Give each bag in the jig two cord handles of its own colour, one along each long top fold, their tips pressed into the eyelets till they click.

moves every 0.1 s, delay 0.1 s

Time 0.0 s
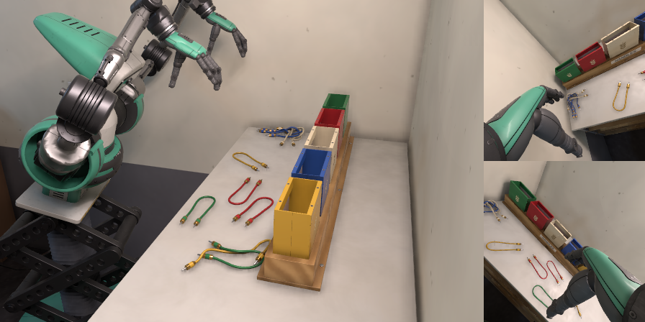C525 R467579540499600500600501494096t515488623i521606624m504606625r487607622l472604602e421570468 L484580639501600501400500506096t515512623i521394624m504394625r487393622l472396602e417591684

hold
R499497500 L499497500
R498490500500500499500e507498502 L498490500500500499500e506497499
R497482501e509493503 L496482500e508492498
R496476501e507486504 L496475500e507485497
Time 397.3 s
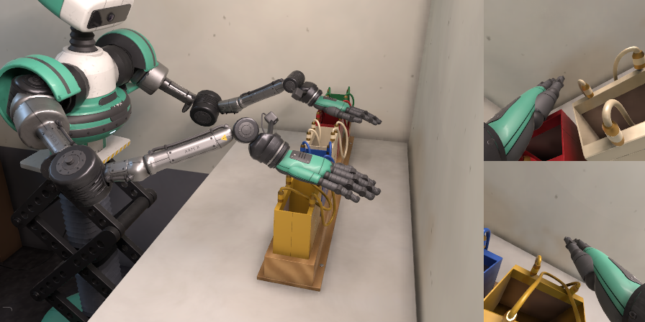C525 R540616452534594501589468468029t555604574i527644596m504653602r482645597l460623585e421599449 L574628567529594481408533522029t555396574i527357597m504347602r483355597l460377585e468622617

L502522499
L502523499
L502523499
L502523499
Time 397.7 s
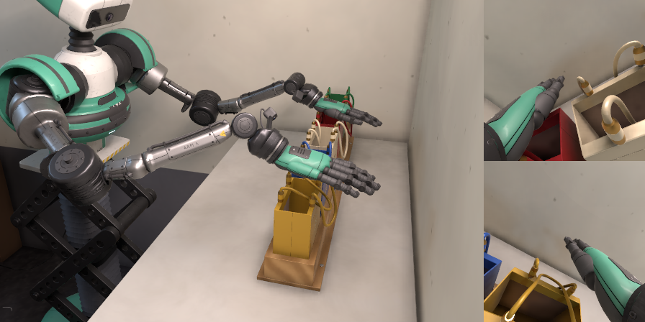C525 R540615452534594501589468468029t555604574i527644596m504653602r482645597l460623585e421599449 L574629567528594482408532522029t555396574i527357597m504347602r483355597l460377585e468621617

hold
R503502500
hold
R504502502 L502522499
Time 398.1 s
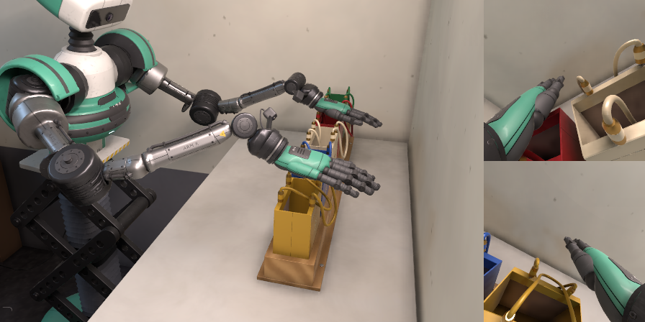C525 R540615452534594501589468468029t555604574i527644596m504653602r482645597l460623585e421599449 L574629567528594483408531522029t555396574i527357597m504347602r483355597l460377585e468621617

R506502511 L504522501
R508502522 L506522502
R510502535 L504522503498499500500
R511502542 L501521502
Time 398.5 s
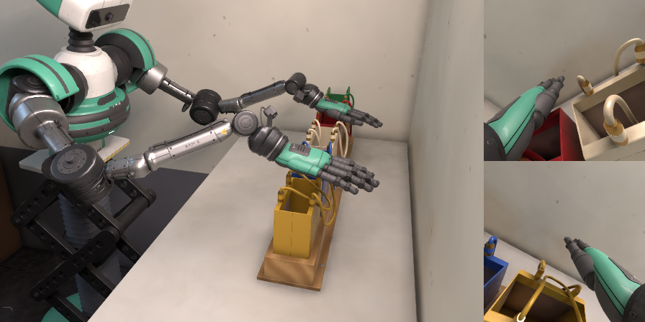C525 R541615458534594501589468468029t555604574i527644596m504653602r482645597l460623585e424600451 L575629567528595483408531522029t555396574i527357597m504347602r483355597l460377585e468621617

R511502540 L499521501
R510502530 L499521499
R506502516 L501521497
L503521496
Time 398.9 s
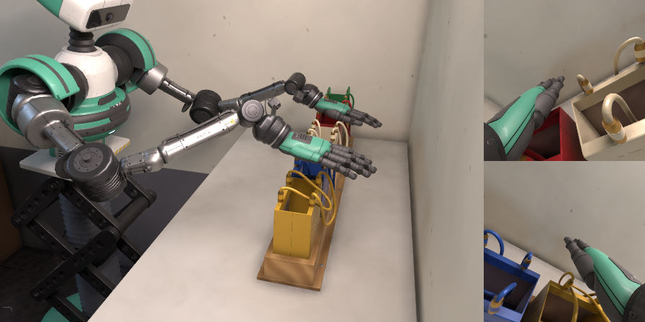C525 R544615472534594501589468468029t555604574i527644596m504653602r482645597l460623585e428601456 L574629567527595483407531522029t555396574i527357597m504347602r483355597l460377585e468621617

R503502501 L505521497
L506521498
R504502500 L504521500
L501521501
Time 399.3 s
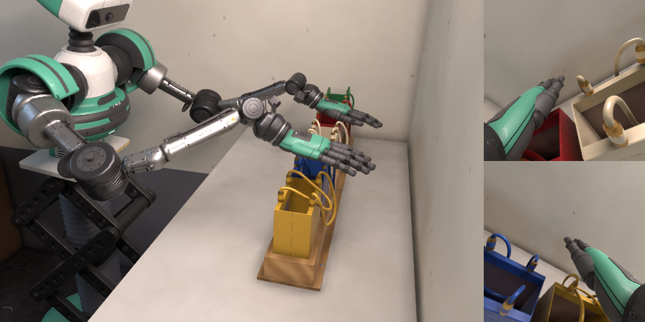C525 R544615473534594501589468468029t555604574i527644596m504653602r482645597l460623585e428601456 L575629567528595483407531522029t555396574i527357597m504347602r483355597l460377585e468621616

hold
hold
hold
L502523502
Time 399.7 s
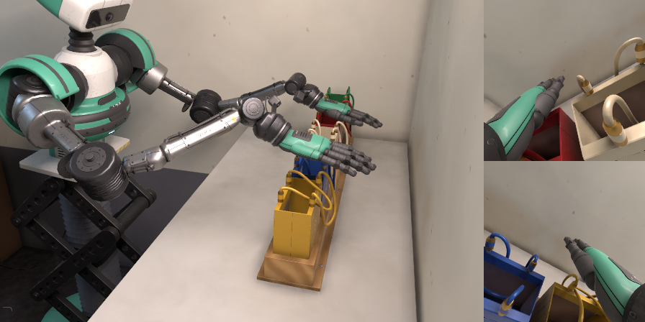C525 R544615473534594501589468468029t555604574i527644596m504653602r482645597l460623585e428601456 L575629567528595483407531522029t555396574i527357597m504347602r483355597l460377585e468621617

L502524503
L501524502
L500524499
L501524497
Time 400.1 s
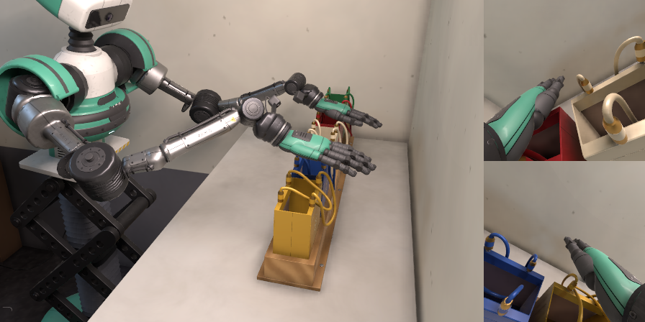C525 R544615473534594501589468468029t555604574i527644596m504653602r482645597l460623585e428601456 L574629567527595484407531522029t555396574i527357597m504347602r483355597l460377585e468621617

L503524495
L505524496
L507524498
L506523501
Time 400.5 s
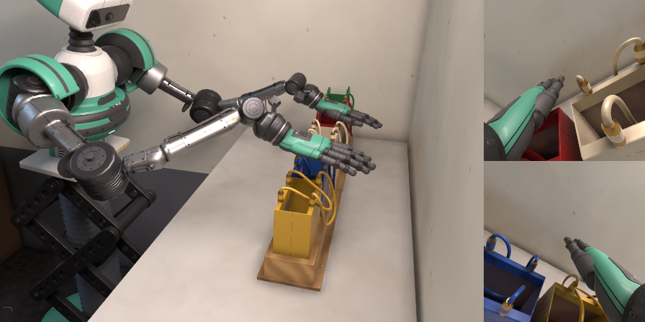C525 R544614473534594501589468468029t555604574i527644596m504653602r482645597l460623585e428601456 L575630567527595483407530522029t555396574i527357597m504347602r483355597l460377585e469621616

L505522503
L503522503
L501522501
hold
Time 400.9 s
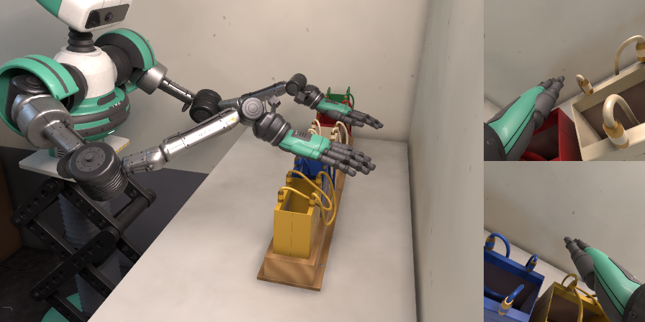C525 R544614473534594501589468468029t555604574i527644596m504653602r482645597l460623585e428601456 L575630567528595483407531522029t555396574i527357597m504347602r483355597l460377585e468621616

hold
hold
L501524497
L501526495
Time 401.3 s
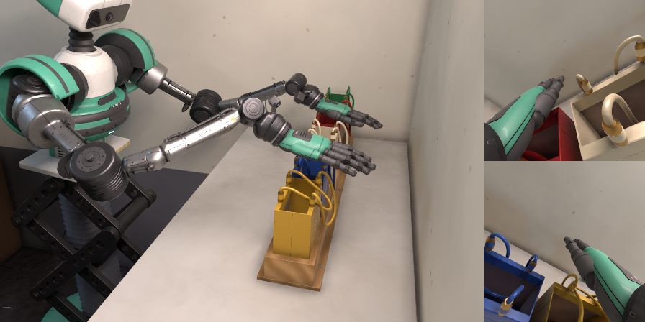C525 R544615473534594501589468468029t555604574i527644596m504653602r482645597l460623585e428601456 L575630567527595484407530522029t555396574i527357597m504347602r483355597l460377585e468621616

L503526496
L506525498
L507525501
L506525504
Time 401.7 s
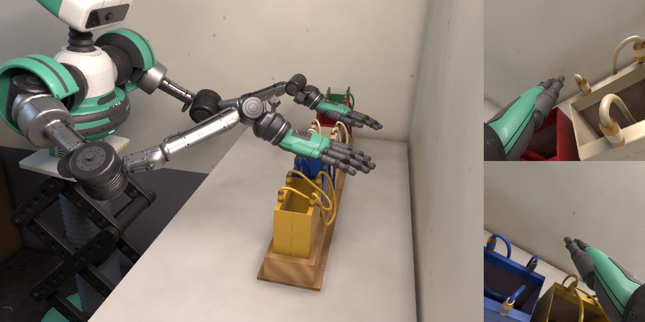C525 R543614473534594501589468468029t555604574i527644596m504653602r482645597l460623585e428601456 L575630567527595483407530522029t555396574i527357597m504347602r483355597l460377585e469621616

L504525505
L501525505
L499525502
L499525499
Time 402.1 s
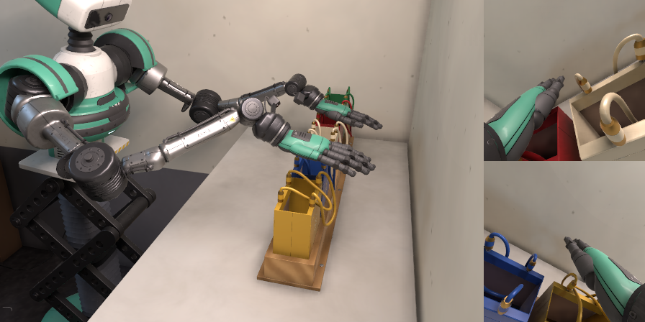C525 R544615472534594501589468468029t555604574i527644596m504653602r482645597l460623585e428601456 L574630567527595484407530522029t555396574i527357597m504347602r483355597l460377585e468621617

L502524499
L504524499
L505524499
hold
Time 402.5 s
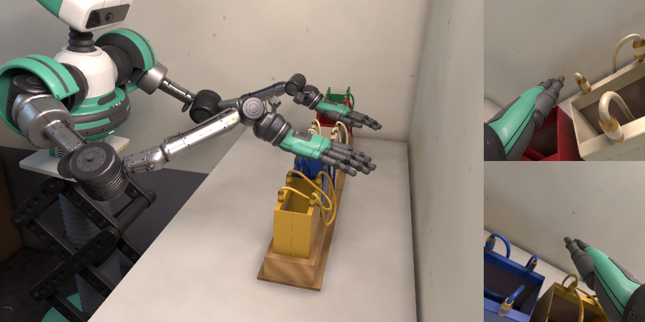C525 R544614473534594501589468468029t555604574i527644596m504653602r482645597l460623585e428601456 L574630567527595484407530522029t555396574i527357597m504347602r483355597l460377585e468621616

hold
hold
R505514500 L504514500
R505524500e496506499 L504502500
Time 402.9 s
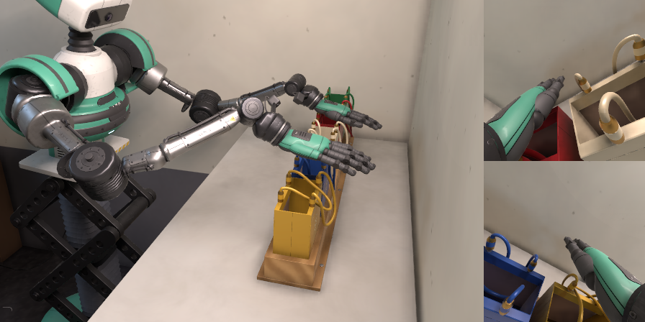C525 R544615473534594501589468468029t555604574i527644596m504653602r482645597l460623585e428602456 L574630567527595484407530522029t555396574i527357597m504347602r483355597l460377585e468621616

R505530500e495508499 L504488500
R504527500 L504476500
R502523499 L502469500
R501517498500500499500 L499468500
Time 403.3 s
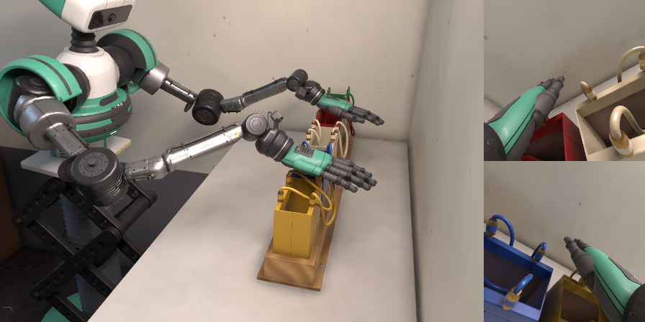C525 R546626473533594501589469468029t555604574i527644596m504653602r482645597l460623585e427605456 L576624567527595482407531521029t555396574i527357597m504347602r483355597l460377585e471618616

R501516497 L498477500
R502519497 L500486499
R502521497
R502521497
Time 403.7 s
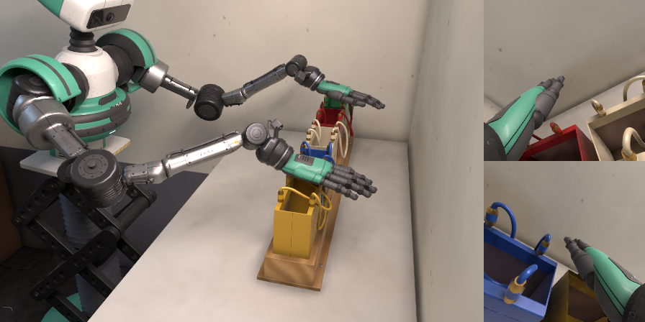C525 R546628472535594500589467468029t555604574i527644596m504653602r482645597l460623585e427606457 L575614567528594481408532521029t555396574i527357597m504347602r483355597l460377585e472616615

R502522497501500501500 L502502499
R502522497
R502522497
hold
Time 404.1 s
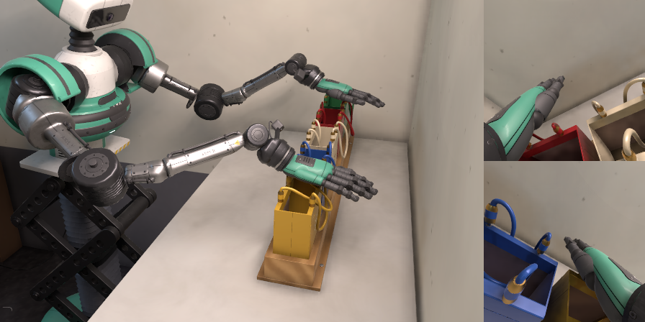C525 R546629472534594500589468469029t555604574i527644596m504653602r482645597l460623585e427606457 L575614567528594481408532521029t555396574i527357597m504347602r483355597l460377585e472616615

hold
hold
hold
hold
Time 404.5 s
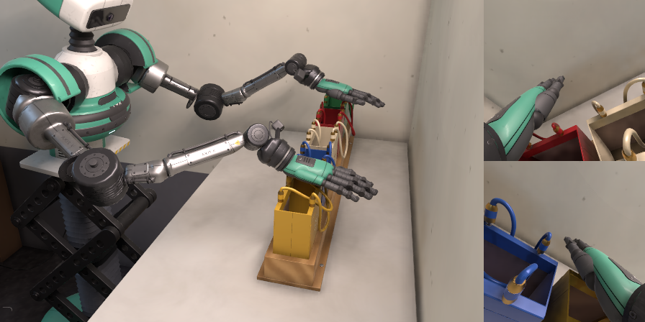C525 R546629472533594500589468469029t555604574i527644596m504653602r482645597l460623585e427606457 L575614567528594481408532521029t555396574i527357597m504347602r483355597l460377585e472616615

R500522498 L505502508
R499523498 L508502519
R500523496 L510502530
R502521495 L511502535
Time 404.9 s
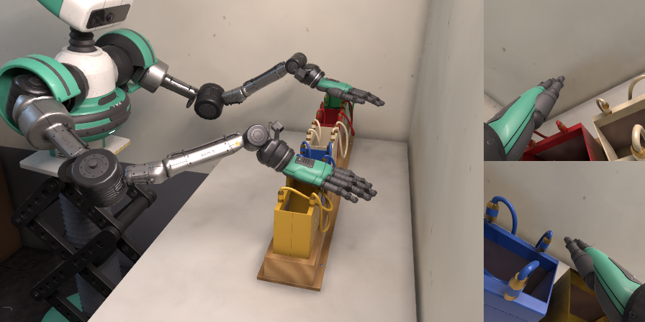C525 R545630472533594500590469469029t555604574i527644596m504653602r482645597l460623585e427606457 L576614573528594481408532521029t555396574i527357597m504347602r483355597l460377585e472615619

R504520495 L510502532e499496519
R506520495 L508502525
R506520497 L506502513
R505521499
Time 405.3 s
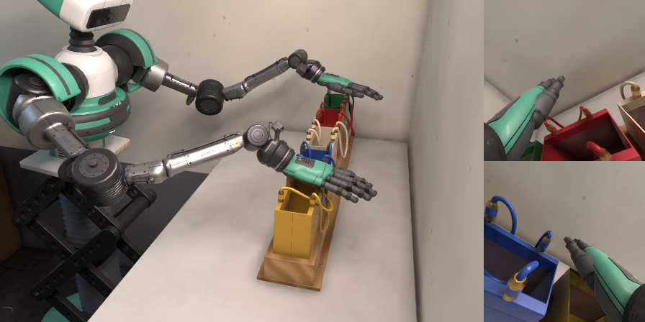C525 R546630472533594500590468469029t555604574i527644596m504653602r482645597l460623585e427606458 L578614586528594481408532521029t555396574i527357597m504347602r483355597l460377585e471614625

R503521500
R502520500
R502521499
R502521497
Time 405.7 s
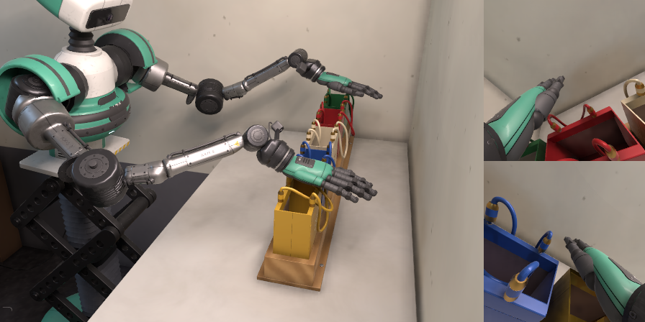C525 R546630472534594500589468468029t555604574i527644596m504653602r482645597l460623585e427606457 L578614586528594481408532521029t555396574i527357597m504347602r483355597l460377585e471614625

R502520496
hold
hold
hold
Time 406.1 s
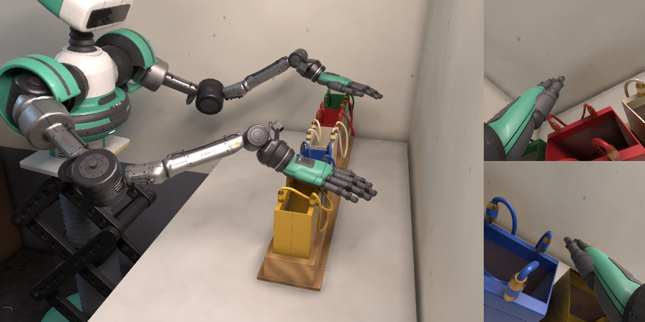C525 R546630472533594500590469469029t555604574i527644596m504653602r482645597l460623585e427606457 L578614586528594481408532521029t555396574i527357597m504347602r483355597l460377585e471614625

hold
L504503498
hold
hold
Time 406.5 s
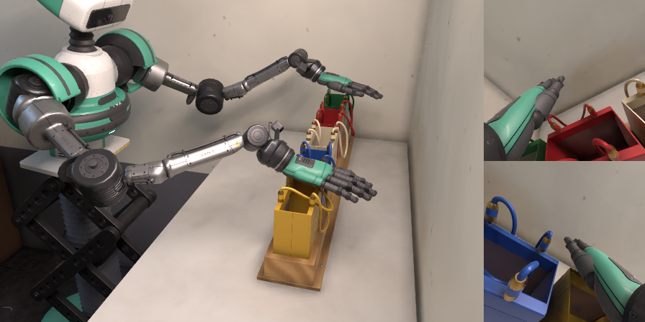C525 R546630472533594500590468469029t555604574i527644596m504653602r482645597l460623585e427606457 L578614586528594481408532521029t555396574i527357597m504347602r483355597l460377585e471614625

L503503498
hold
hold
R503511497 L503513499500501500500
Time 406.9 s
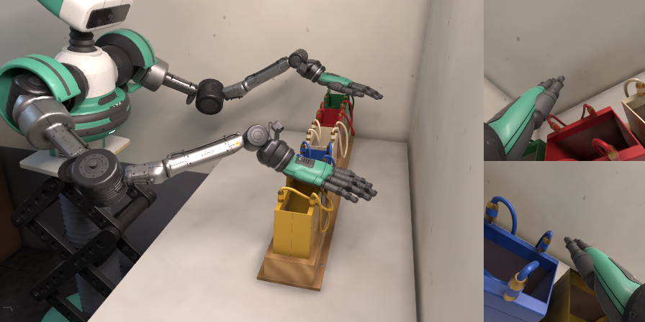C525 R546630472533594500590468469029t555604574i527644596m504653602r482645597l460623585e427606457 L578614586528594481408532521029t555396574i527357597m504347602r483355597l460377585e471614625

R503500497 L503523499
R503489497 L503528499m500500501
R503478498 L502525499
R500471500e502487496 L501523500m500499500
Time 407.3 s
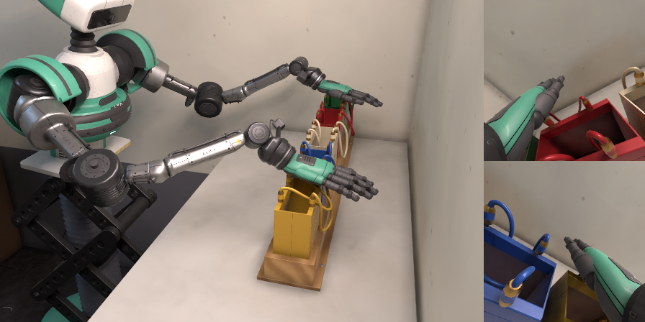C525 R547626471533594501590469468029t555604574i527644596m504653602r482645597l460623585e428604457 L579623586528594481408532522030t555396574i527357597m504347602r483355597l460377585e469618626

R498472501 L501519500
R499479500 L502517500
R501488500 L502519500
L503520500
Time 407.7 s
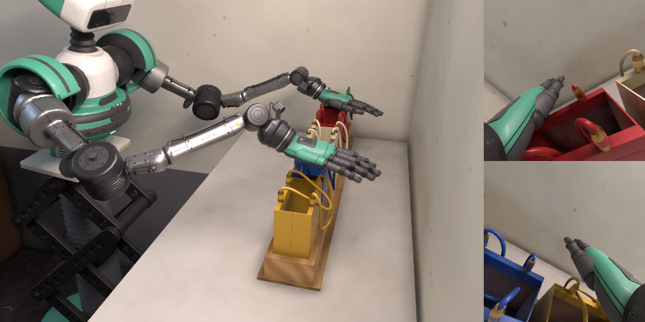C525 R546616471534594501589468468029t555604574i527644596m504653602r482645597l460623585e429600456 L580628586529594481408533522030t555396574i527357597m504346602r483355597l460377585e468619625

L503522499
L503523499499500501500
R503502501 L503523500
hold
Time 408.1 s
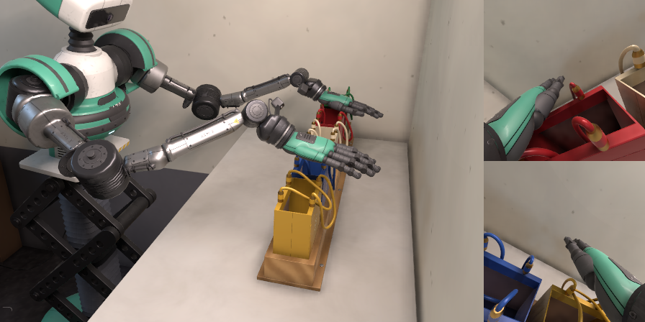C525 R546615471534594501589468468029t555604574i527644596m504653602r482645597l460623585e429600456 L580629586529594482408532522030t555396574i527357597m504346602r483355597l460377585e469619624

hold
hold
hold
hold
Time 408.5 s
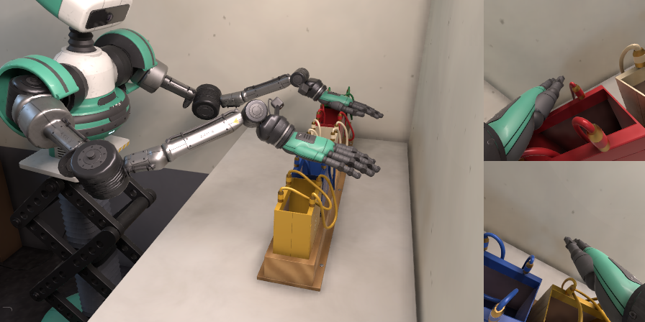C525 R546615471534594501589468468029t555604574i527644596m504653602r482645597l460623585e429600456 L580629586528594483408531522030t555396574i527357597m504346602r483355597l460377585e469619624

hold
R504502501
hold
hold
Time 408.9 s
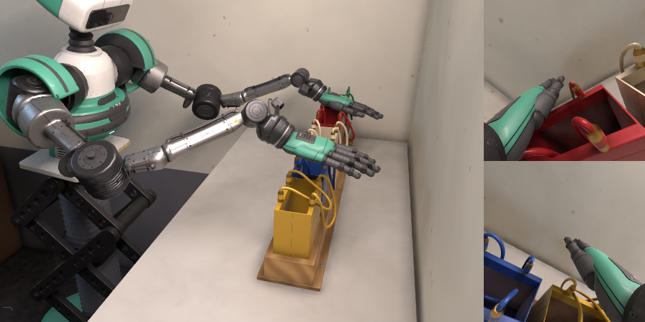C525 R546615471534594501589468468029t555604574i527644596m504653602r482645597l460623585e429600456 L580629586528595483407531522030t555396574i527357597m504346602r483355597l460377585e469618624

R506502511 L503510499
R509502522 L503499499
R511502536 L503488499
R511503543 L502477500
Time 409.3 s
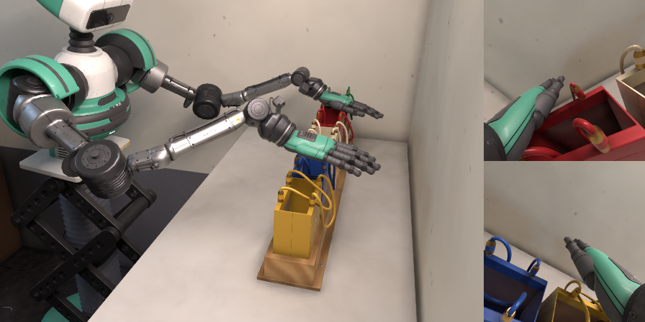C525 R548616477534594501589468468029t555604574i527644596m504653602r482645597l460623585e432601460 L581628586527595482407530522030t555396574i527357597m504346602r483355597l460377585e469618624

R509509544 L500469500
R507516538 L498471500
R504523523e505507512 L499479500
R502525509e499507504 L500488500
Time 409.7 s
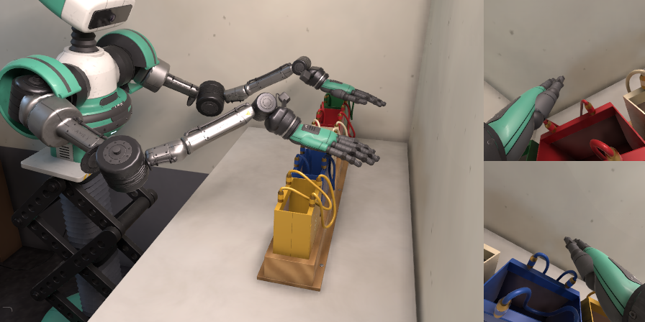C525 R551620494534594501589468468029t555604574i527644596m504653602r482645597l460623585e437603468 L581617585528594480408532522030t555396574i527357597m504346602r483355597l460377585e472614624

R502523500 L501494500
R502520498
R502516497
R501518497
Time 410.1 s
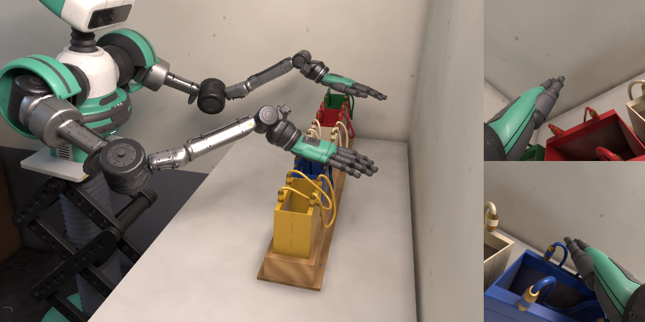C525 R552628495534594501589468468029t555604574i527644596m504653602r482645597l460623585e436605469 L581614585528594480408532522030t555396574i527357597m504346602r483355597l460377585e472613624

R502518497
R502519497
R503520497
R503520497
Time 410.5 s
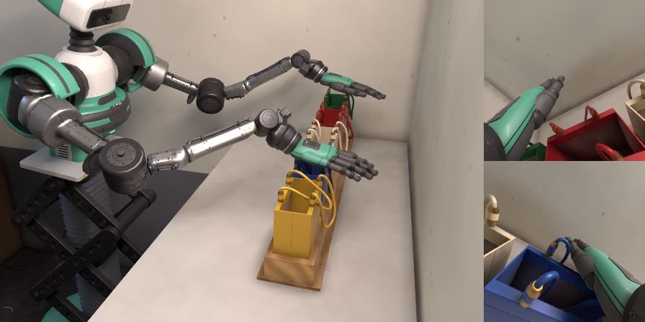C525 R552629495534594501589468468029t555604574i527644596m504653602r482645597l460623585e437605470 L580614586529594480408533522030t555396574i527357597m504346602r483355597l460377585e472613624

hold
hold
L503502498
hold
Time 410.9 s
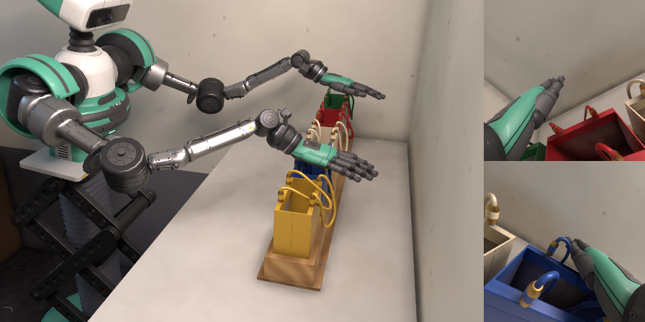C525 R552630495533594501590469469029t555604574i527644596m504653602r482645597l460623585e437605470 L580614586529594480408533522030t555396574i527357597m504346602r483355597l460377585e472613624

R503512497 L505502505
R503502497 L507502516
R503492497 L510502529
R502480498 L511502538
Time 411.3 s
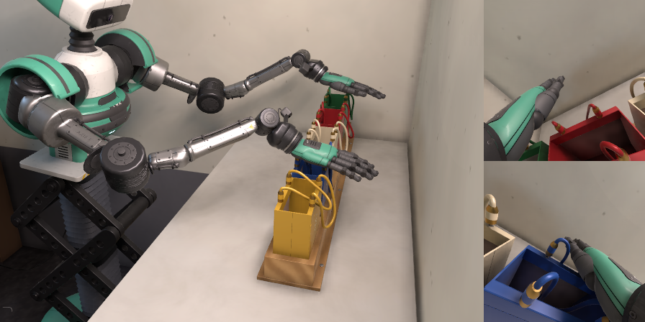C525 R553629494532595500590469468029t555604574i527644596m504653602r482645597l460623585e437604470 L581614590528594480408532522030t555396574i527357597m504346602r483355597l460377585e472612626

R501471499 L510507541
R499470501500500498500 L507514539500499500500
R499478501e502489498 L504522527
R500485500 L502525512
